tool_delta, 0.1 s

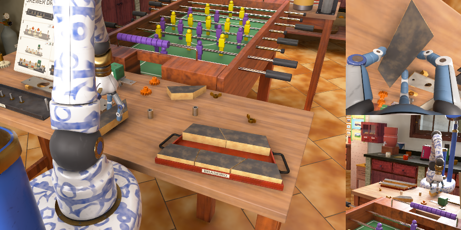R -230 580 930, 0 100 -1, -84 1 54, 66, tips 0 -48 147, 31 23 146, -30 22 146. Base. Camera 627, -1 54 84, 100 1 0

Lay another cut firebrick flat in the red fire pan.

R499491471500500504485t500520497i487486495m510488497 B500500500
